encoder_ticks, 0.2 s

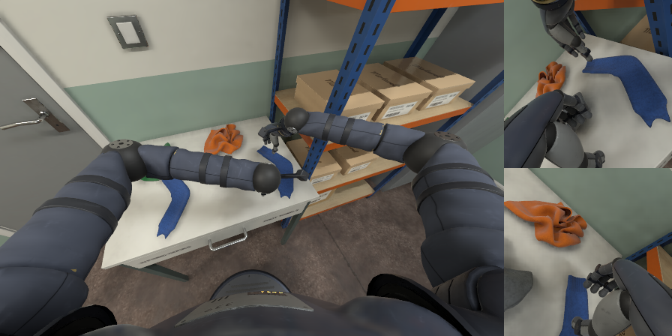R joints 77 38 -89 92 -126 55 -135, 624 -128 906, 0 -1 -100, 95 32 0, 46, tips 15 16 124, 21 77 125, 4 77 125, -13 78 122, -27 79 109. L joints 77 7 -99 107 38 -92 103, 449 -72 887, 0 0 -100, -100 0 0, 52, tips 15 -14 124, 21 -80 125, 4 -80 125, -13 -81 121, -28 -82 109. Torso joints 703. Base. Head -5 52. Camera 125 -7 1407, 61 -5 -79, -9 -100 0
2923,2482,1034,3095,612,2672,513,46,15,16,124,21,77,125,4,77,125,-13,78,122,-27,79,109,2919,2131,917,3268,2481,1001,3221,52,15,-14,124,21,-80,125,4,-80,125,-13,-81,121,-28,-82,109,703,0,0,2048,1991,2639

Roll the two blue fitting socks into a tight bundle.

2923,2474,1035,3076,619,2665,502,46,15,16,124,21,77,126,4,77,125,-13,77,122,-27,80,109,2918,2119,918,3255,2481,1007,3211,52,15,-14,124,21,-80,125,4,-80,125,-13,-80,121,-28,-83,109,703,0,0,2048,1992,2639
